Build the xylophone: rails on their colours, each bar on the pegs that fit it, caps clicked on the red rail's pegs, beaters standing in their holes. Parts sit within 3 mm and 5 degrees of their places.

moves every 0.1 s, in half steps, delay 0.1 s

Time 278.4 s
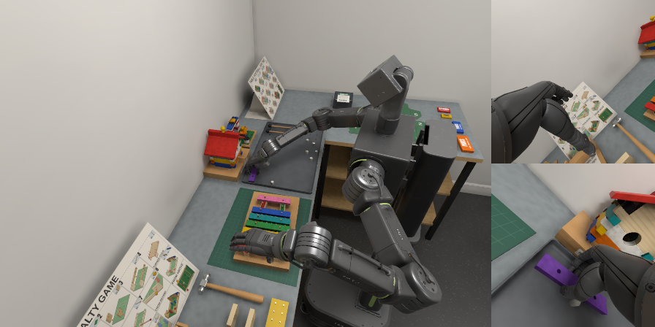C541 R488762532500600500404500528024t513519605i518556606m503557606r492534556l482533550e578699557 L491666356469594516584535458080t513510603i518411604m503410605r489410602l476412586e584675333

Ri500490499m501488497
Ri500488498m501486496
Ri499487496m501484494
Rm501485493
hold
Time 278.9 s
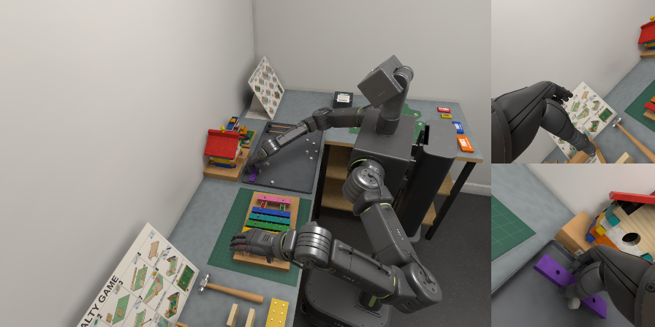C541 R488761532500600500404500528023t514517607i518552606m504552606r492534556l482533550e578699557 L491666356469594516584535458080t513510603i518411604m503410605r489410602l476412586e584675333

hold
hold
hold
hold
R503478500
R503452500
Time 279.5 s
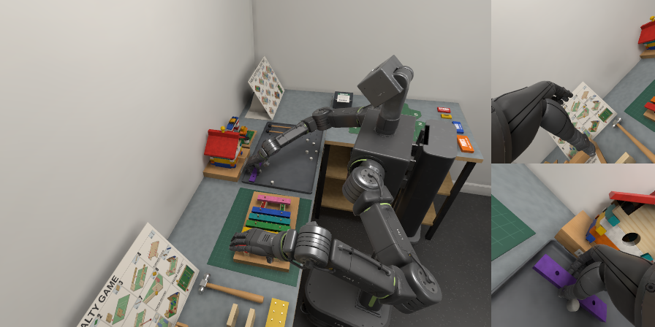C541 R488761532500600500404500528023t515515607i517551605m505550605r492534556l482533550e578699557 L491666356469594516584535458080t513510603i518411604m503410605r489410602l476412586e584675333

R504420495500496500500
R508400487500490500500
R515396469500476500500e502450526
R522404446500462500500e502450523
R532426422500446500500
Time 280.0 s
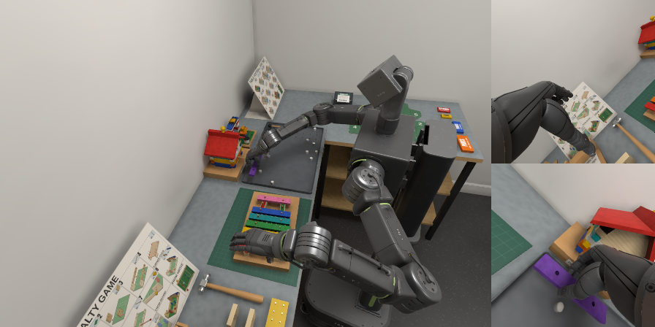C541 R489746530500600500403500523022t515515607i517551605m505550605r492534556l482533550e578693561 L491666356469594516584535458080t513510603i518411604m503410605r489410602l476412586e584675333

R538448403500434500500
R542468392500426500500
R544480388497422500500
R546488387497422500500
R545492385497420500500
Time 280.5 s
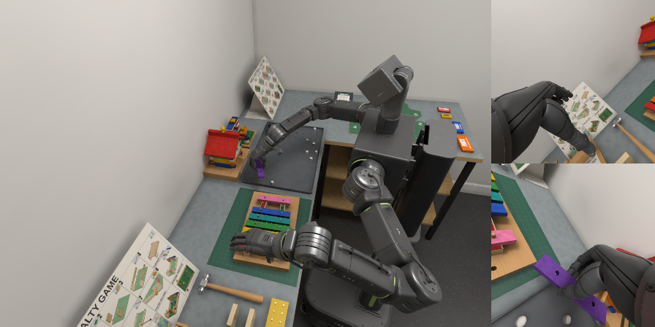C541 R496735511500600501402500478022t515515607i517551605m505550605r492534556l482533550e578687562 L491666356469594516584535458080t513510603i518411604m503410605r489410602l476412586e584675333

R545496385500420500500e468492477
R545500385500420500500e462494468
R545502385500422500500e456496460
R545504385497422500500
R544506388497422500500
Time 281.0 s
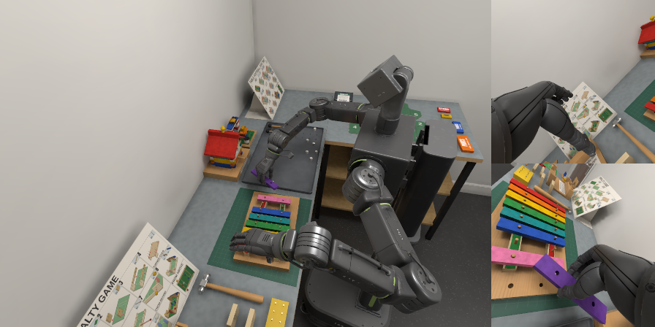C541 R504735487500600501430501429022t515515607i517551605m505550605r492534556l482533550e572686557 L491666356469594516584535458080t513510603i518411604m503410605r489410602l476412586e584675333

R542506392497426500500
R537510408497436500500
R530514426498448501500
R522522452500466500500
R513528473500480500500
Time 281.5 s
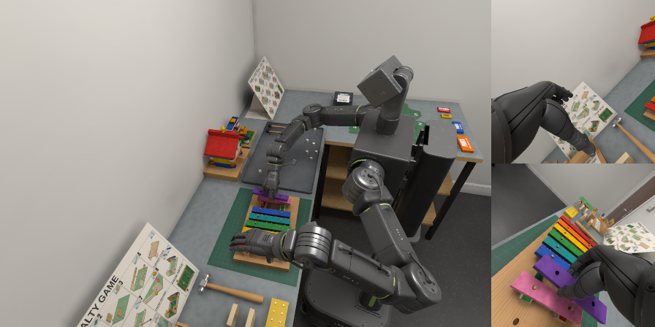C541 R512737465500600500475500403022t515515607i517551605m505550605r492534556l482533550e562690545 L491666356469594516584535458080t513510603i518411604m503410605r489410602l476412586e584675333

R506522488
R505512496
hold
R503500500
hold
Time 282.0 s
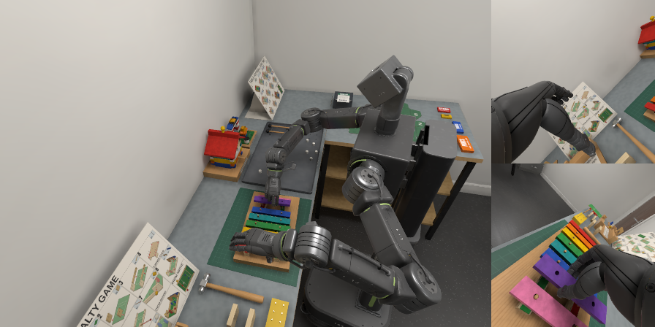C541 R513741462500600500481500402022t515515607i517551605m505550605r492534556l482533550e562692543 L491666356469594516584535458080t513510603i518411604m503410605r489410602l476412586e584675333

hold
R503500500
R504502499
R503506498503502500500
R505506496
R503508498503502500500
R504508499
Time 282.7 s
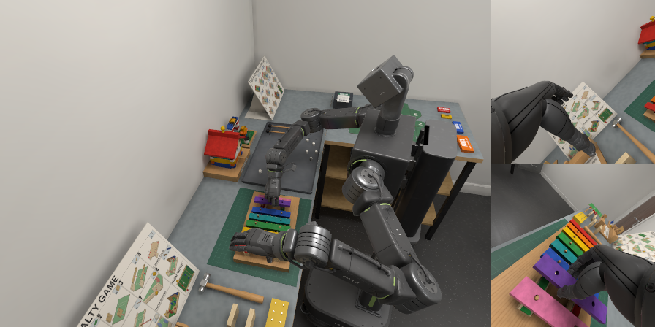C541 R513742462500600501480501402022t515515607i517551605m505550605r492534556l482533550e561692542 L491666356469594516584535458080t513510603i518411604m503410605r489410602l476412586e584675333

R503510500
R503510500
R503512500
R503512500
R503512500
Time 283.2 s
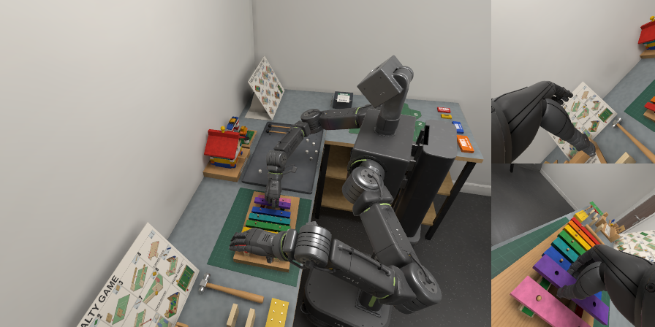C541 R514744461500600502480502402022t515515607i517550605m505550605r492534556l482533550e562693542 L491666356469594516584535458080t513510603i518411604m503410605r489410602l476412586e584675333

R501510502
R501508502
hold
hold
hold
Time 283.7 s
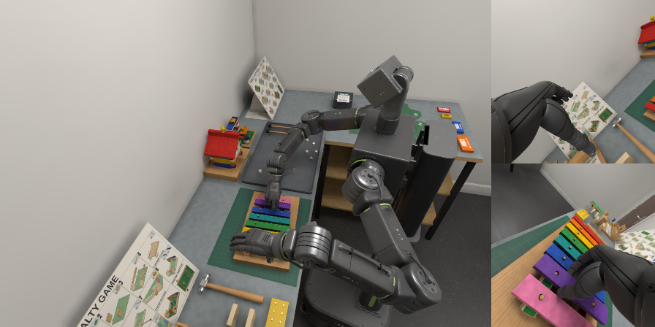C541 R513746462500600502480502402022t515515607i517550605m505550605r492534556l482533550e562694542 L491666356469594516584535458080t513510603i518411604m503410605r489410602l476412586e584675333

hold
Rt496486497i500510500m501510499
Rt497488497i499508500m501509499
R503498500t498489497i498508499m502509498
Rt500494497i499510499m501511499
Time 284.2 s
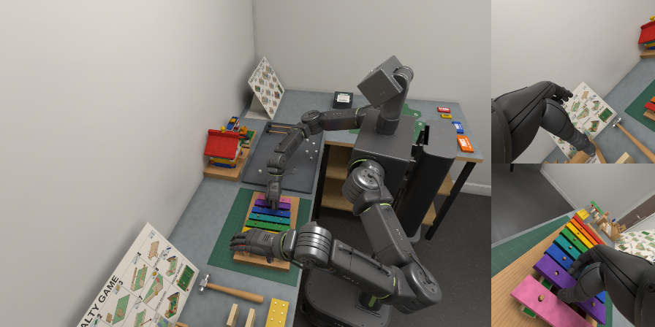C541 R513746461500600502480501402031t514511605i517555605m505555604r492534556l482533550e562694542 L491666356469594516584535458080t513510603i518411604m503410605r489410602l476412586e584675333

Rt501495499i499511500m501508501
Rt501499499i500515501m500506502
Ri502516501m500501502
Ri503513501
Ri503507501m500498500
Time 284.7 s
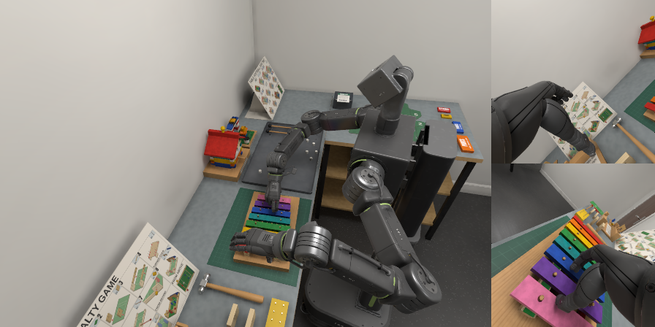C541 R513746462500600501480501402051t514504603i517570605m506566605r492534556l482533550e562694542 L491666356469594516584535458080t513510603i518411604m503410605r489410602l476412586e584675333

Ri502496502m500498499
Ri500491502m500498499
Rm500499500
Rm500501500
Ri500494500
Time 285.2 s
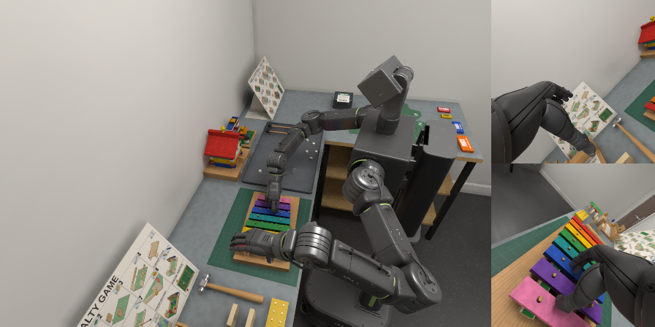C541 R513746461500600501480501402050t514504603i519570607m506564604r492534556l482533550e562694542 L491666356469594516584535458080t513510603i518411604m503410605r489410602l476412586e584675333

R502490503t498507502i501505498m499497501
R502466503t498512502i501500498
R495450524502506499500t499512501i501498498e499466518
R484450566502516499500t500509500i500491499m500496500e514464542
R472462610500524500500t500504500i500488500e535470564
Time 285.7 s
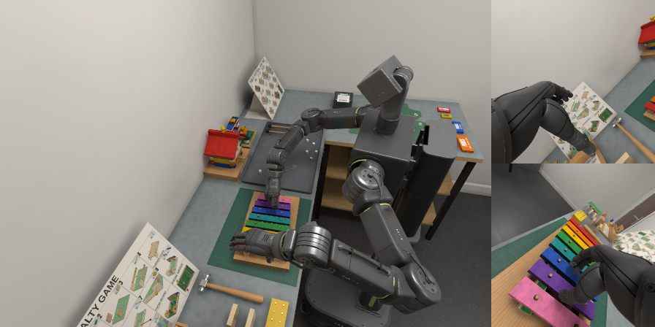C541 R512740465500600502477502403035t513516604i520567605m505561605r492534556l482533550e562690545 L491666356469594516584535458080t513510603i518411604m503410605r489410602l476412586e584675333

R461474643500532500500t500508499i500495500m500493499r500500499l500500499e549478573
R457482661498536501500t499500500i500499500m500499500r499500500l501500500e555482571
R456488666500538500500t500502500i500498500r499500500
R456494666500538500500t501512497i499491498m500496498r500500499l500500499
R456498666500538500500t500501500i500499500m500502500r501500500l500500501
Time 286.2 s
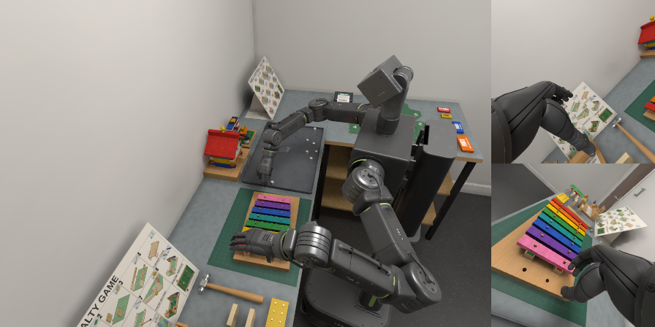C541 R503736497500600501453501412024t513521604i520559605m505557605r491534555l482533550e574686559 L491666356469594516584535458080t513510603i518411604m503410605r489410602l476412586e584675333

R455502668501538502500t500506499i500498500m500498500l500501500
R456506666501538502500t500494501i501503501m500504501r500500501l500500501
R460518654501534502500t500496501m500502501
R468534628500530500500e512504506
R479552593500522500500e502516496
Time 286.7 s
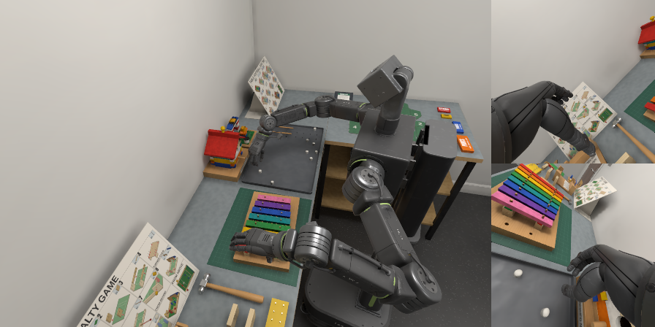C541 R495738527500600500434500425024t513521604i520559605m505558605r492534556l482533550e580687564 L491666356469594516584535458080t513510603i518411604m503410605r489410602l476412586e584675333

R487568557e496526488
R494576529503506500500
R498574511
R501556504
hold
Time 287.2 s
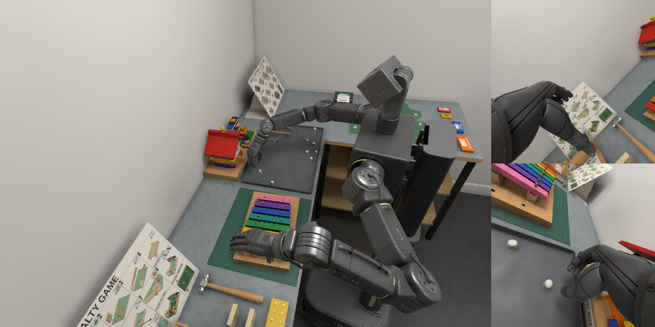C541 R492753537501600501428501430026t513520604i520559605m505559605r492534556l482533550e579693561 L491666356469594516584535458080t513510603i518411604m503410605r489410602l476412586e584675333

R503512500
hold
hold
R503500500
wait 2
R509500498498508501500
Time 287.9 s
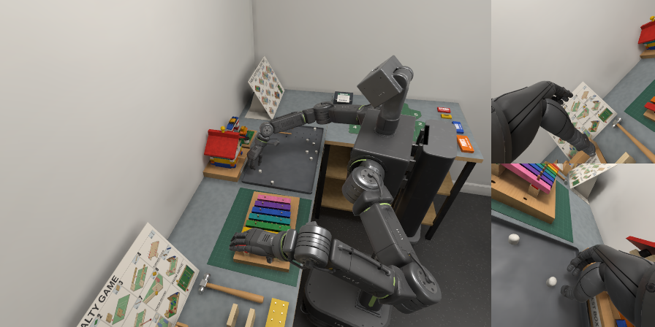C541 R493755537501600501428501431026t513520604i520559605m505559605r492534556l482533550e579694561 L491666356469594516584535458080t513510603i518411604m503410605r489410602l476412586e584675333

R515504497498518501500
R522506496498530501500
R526510495498538501500
R525514497498534501500
R519520496498526501500
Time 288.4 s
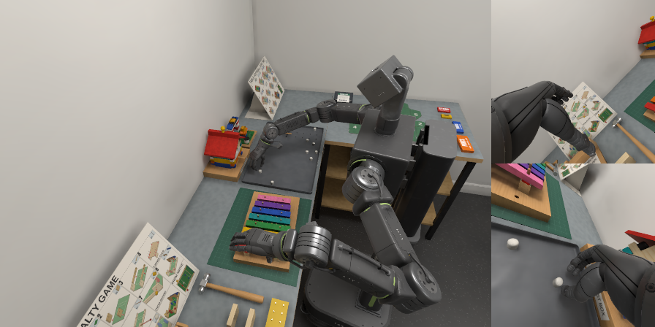C541 R496756537500600500417501444026t513520604i520559605m505559605r492534556l482533550e583694564 L491666356469594516584535458080t513510603i518411604m503410605r489410602l476412586e584675333

R512526496498516501500
R508528497
R504522499
hold
hold
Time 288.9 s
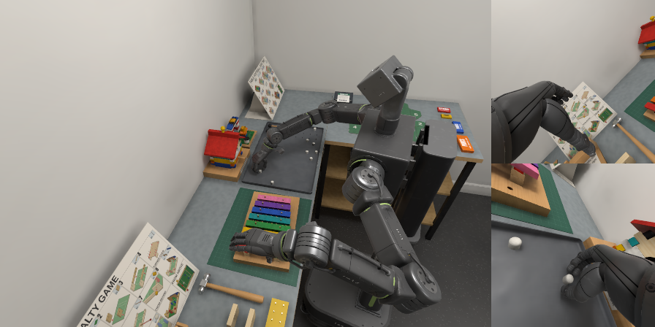C541 R498761536500600500412500452026t513520604i520559605m505559605r492534556l482533550e586696565 L491666356469594516584535458080t513510603i518411604m503410605r489410602l476412586e584675333

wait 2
Rt500505500i500496500m500495500
hold
Rt500505500i500496500m500495500
Rt500504500i500495500m500495500
Rt500504500m500495500
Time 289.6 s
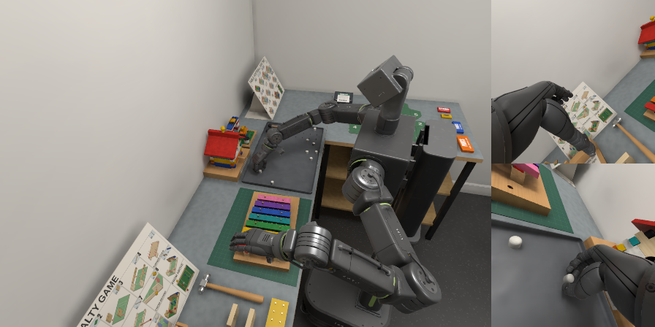C541 R498761536500600500412500452016t513525604i520555605m505554605r492534556l482533550e586696565 L491666356469594516584535458080t513510603i518411604m503410605r489410602l476412586e584675333

Rt500504500i500495500m500495500
Rt499500500i500495500m500499500
Rt500499500i500495500
Rt500503499i499499500m500497499
Rt501509498i499499499m500495498r500500499l501500499
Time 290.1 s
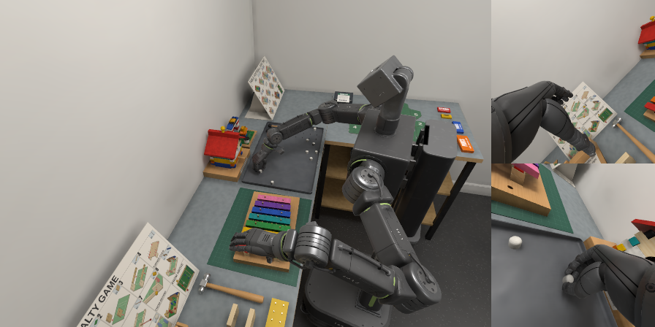C541 R497761536500600500412500452012t512525605i521549606m505551606r492534556l482533550e586696565 L491666356469594516584535458080t513510603i518411604m503410605r489410602l476412586e584675333

Rt501508498i499500499r500500497l501500498
Rt501508498i500499499m500497499
Ri500497499m499496498l500500498
Rr500500498l500500498
Rt500507498i499497499r500500498
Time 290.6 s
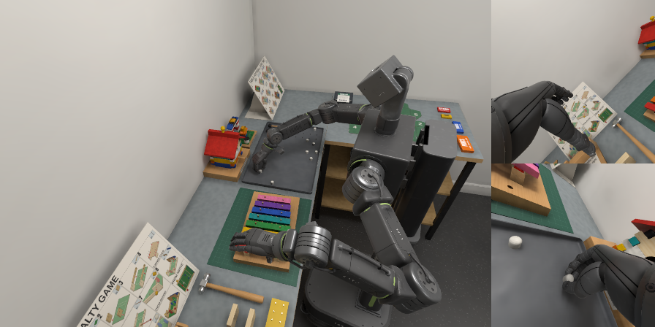C541 R498761536500600500412500452009t513527604i520550605m505549605r492533553l482533548e586696565 L491666356469594516584535458080t513510603i518411604m503410605r489410602l476412586e584675333

Rr500500498l500500498
Rt500508498r500501498
Rl500501498
R503494500r500501498
R503478500t499508498e500482507
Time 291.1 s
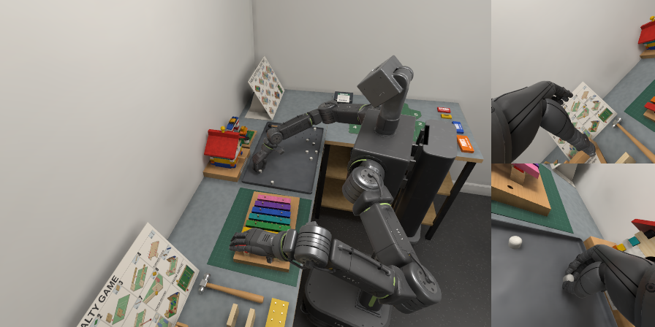C541 R498761536500600500412500452009t513528605i520550605m505549605r492534550l482533545e586696565 L491666356469594516584535458080t513510603i518411604m503410605r489410602l476412586e584675333

R503454500i500497499r500501499l500501499
R502428499
R504410495
R504402482500504500500r500501499l500500499
R506404461500510500500t500509497i499496499m500495498
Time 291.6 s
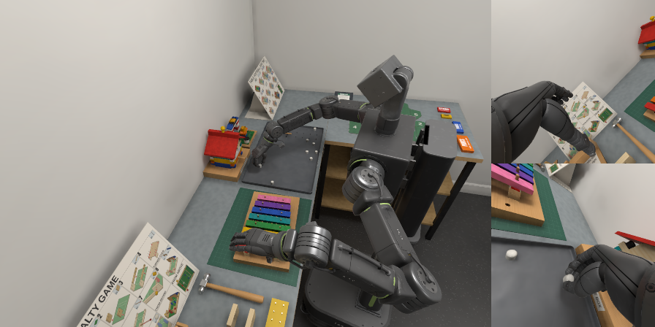C541 R498749535500600500412499452009t513528605i520550605m505549605r492535549l482535544e587690567 L491666356469594516584535458080t513510603i518411604m503410605r489410602l476412586e584675333

R508418427500518500500
R512436394500524500500r499501499l500501499
R514458368500530500500
R515476355500534500500e444504462
R514490348498536501500e432518445
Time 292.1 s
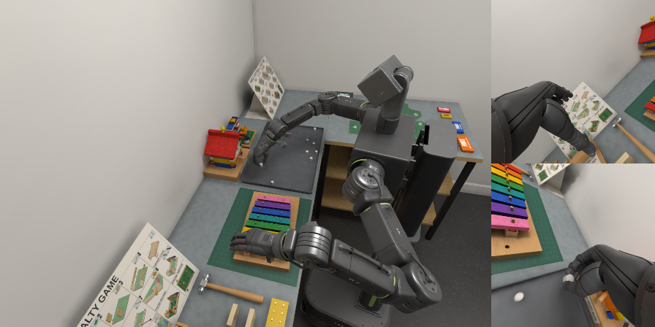C541 R499735513500600501405500468009t513528604i520550605m505549605r491537547l481535543e581685566 L491666356469594516584535458080t513510603i518411604m503410605r489410602l476412586e584675333

R514498348498536501500e423524430
R515502352498534501500
R514506361498532501500e423520413
R513512383498526501500e432502421
R510518413498522501500e445490436
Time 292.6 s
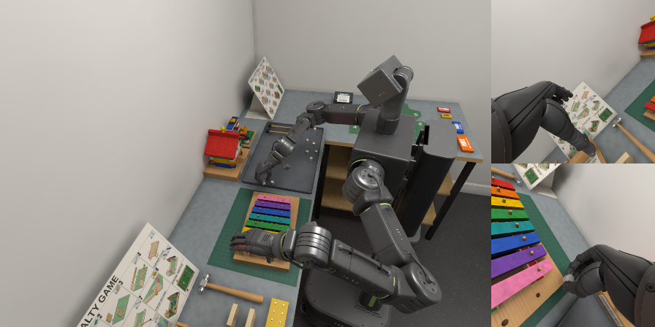C541 R501736486500600500401500490009t513528604i520550605m505549605r491537547l481535543e569689553 L491666356469594516584535458080t513510603i518411604m503410605r489410602l476412586e584675333

R508524447e464486457
R505528474e480494473
R503522490500502500500
R503512498
hold
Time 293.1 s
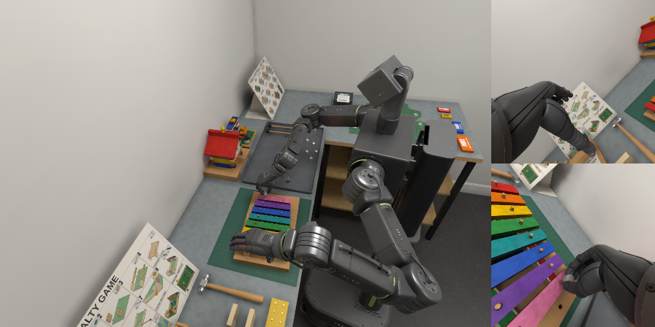C541 R502741476500600500400500497009t513528604i520550605m505549605r491537547l481535543e561687544 L491666356469594516584535458080t513510603i518411604m503410605r489410602l476412586e584675333

hold
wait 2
R501500502
R500504500502500499500
R500508500
R502510499
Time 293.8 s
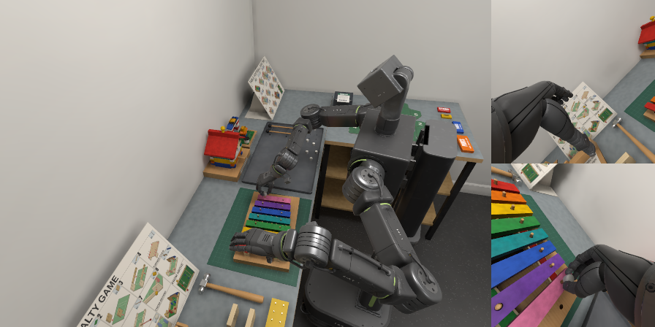C541 R502741476500600500400500497009t513528604i520550605m505549605r491537547l481535543e561688544 L491666356469594516584535458080t513510603i518411604m503410605r489410602l476412586e584675333

R503510500
R503510500
R503510500
R503510500
R503508500
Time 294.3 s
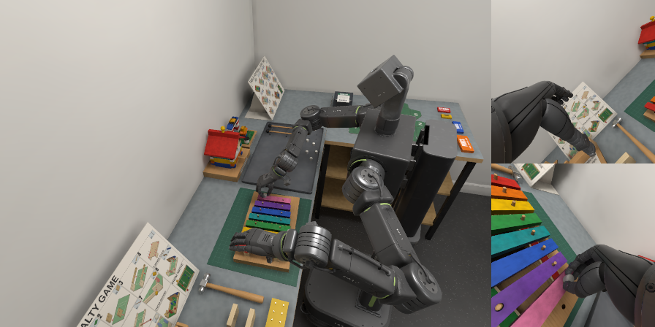C541 R502744476500600501400500497009t513528604i520550605m505549605r491537547l481535543e561689543 L491666356469594516584535458080t513510603i518411604m503410605r489410602l476412586e584675333

hold
hold
hold
Rt498496500i500502500m500502500
hold
Rt499496500i499502500m501502500
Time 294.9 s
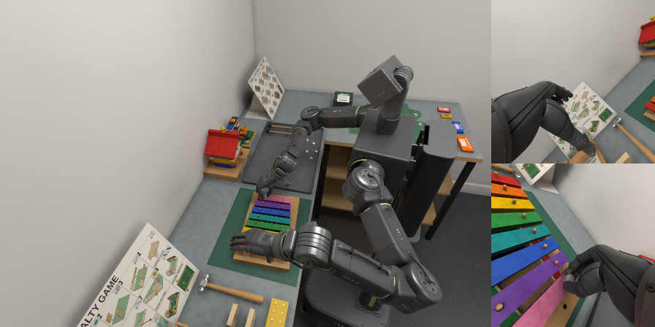C541 R502745476500600501400500497011t512526604i520551605m505550605r491537547l481535543e561690543 L491666356469594516584535458080t513510603i518411604m503410605r489410602l476412586e584675333

Rt499496500i499502500m501502500r500500499
Rt499496500i500502500m501502500
Rt499498500m500502500
Ri500502500m499502500
Ri499502500m499502500
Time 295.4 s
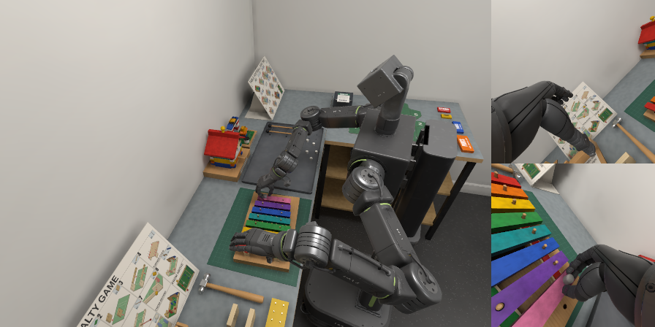C541 R502745476500600501400500497019t510521604i520554605m505554605r491536547l481535543e561690543 L491666356469594516584535458080t513510603i518411604m503410605r489410602l476412586e584675333

Ri499502500m499502500
Ri499503500m499502500
Ri499503500m499502500
Rm499502500
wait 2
R503478500t502498500i502501500m502501500r501497509l501497507
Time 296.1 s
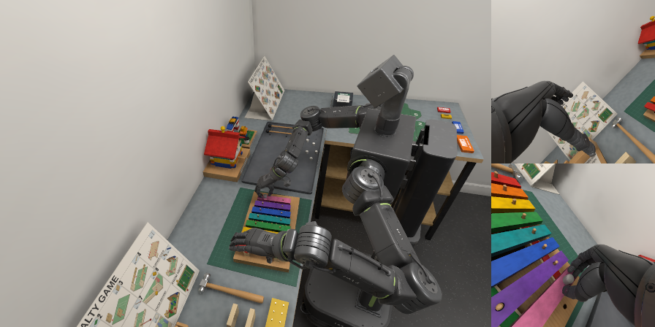C541 R502745476500600501400500497023t510522604i518558605m504557605r491536547l481535543e561690543 L491666356469594516584535458080t513510603i518411604m503410605r489410602l476412586e584675333

R503458508500502500500m502501500e494468509
R512450536500508500500t502499500e500442527
R520456575500518500500r500500502l500500502e515424551
R530472612500526500500l500500501e540432575
R538484636500530500500e563458585
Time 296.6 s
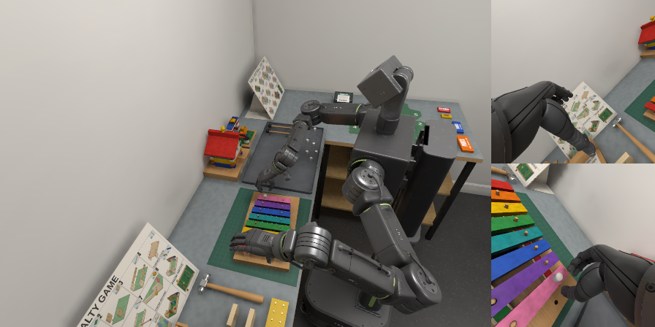C541 R503738481500600501400500501025t512520604i520559605m506558605r492533555l482532549e562682547 L491666356469594516584535458080t513510603i518411604m503410605r489410602l476412586e584675333

R541500644500532500500e576478586
R539514638500532500500
R533532612500526500500
R523550582500520500500
R517564550
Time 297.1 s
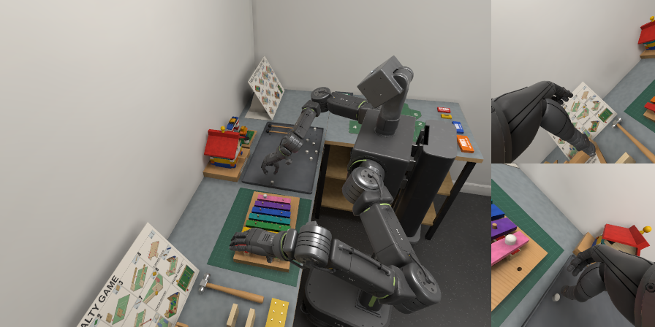C541 R511740510500600500403500524025t512520604i520559605m506558605r492534555l482532550e578678565 L491666356469594516584535458080t513510603i518411604m503410605r489410602l476412586e584675333

R510572527
R507570512e504536492
R504560505500502500500e497528490
R503538500
R503518500
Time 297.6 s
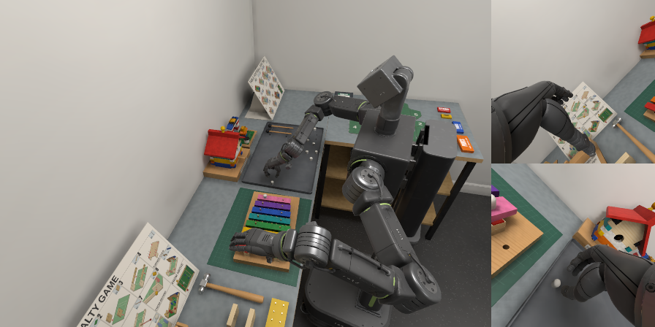C541 R512753515500600500404500528025t512520604i520559605m506558605r492534555l482532550e580685565 L491666356469594516584535458080t513510603i518411604m503410605r489410602l476412586e584675333

hold
hold
hold
R502512499
R501526494500498500500
R501536494
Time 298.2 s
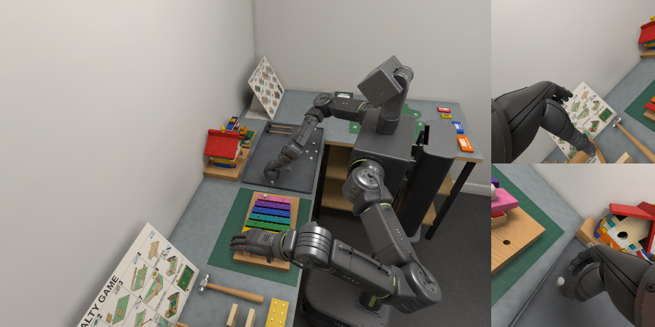C541 R512756514500600500404500528025t512520604i520559605m506558605r492534555l482532550e580687564 L491666356469594516584535458080t513510603i518411604m503410605r489410602l476412586e584675333

R502534496
R503524500
hold
hold
hold
